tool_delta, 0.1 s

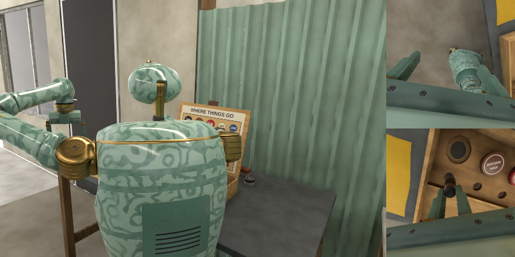R -135 489 1266, 0 100 1, 100 0 -5, 20. L -510 311 1009, 0 100 0, 94 0 34, 110. Base. Camera 599, 1 23 97, 100 -4 0

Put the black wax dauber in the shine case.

R501500506500500500494 L500500500 B500500500
